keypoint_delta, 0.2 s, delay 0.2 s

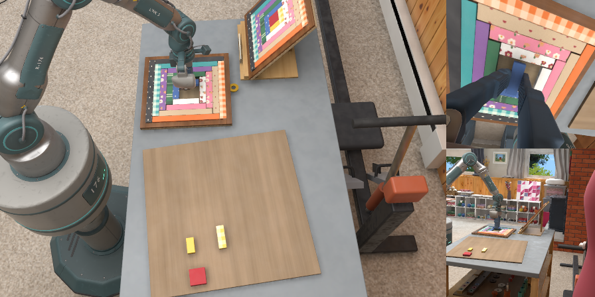R -155 1114 863, 1 100 -6, 3 -6 -100, 19. Base. Camera 1163, -3 88 48, 100 4 0

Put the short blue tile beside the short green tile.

R490513503516498502516501513
